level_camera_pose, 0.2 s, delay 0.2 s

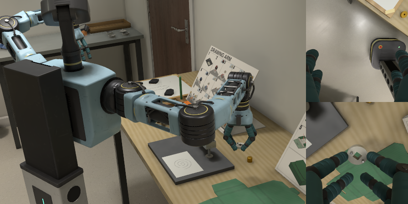R 238 702 1184, -1 100 -9, 97 -1 -26, 27, tips 19 -21 131, 19 22 131, -19 13 128, -19 -14 129. L -400 540 1831, 0 100 0, 77 0 -64, 112, tips 19 66 131, 19 -66 131, -19 -66 131, -19 66 131. Base. Camera 830, -3 40 91, 100 8 0
R560676546499600491597499474027t500500500i500500500m500500500r500500500 L400635708500600500577500436112t500500500i500500500m500500500r500500500 B500500500

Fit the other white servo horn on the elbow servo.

R547669565504600493584500554012t500505499i500493499m500501500r500499500
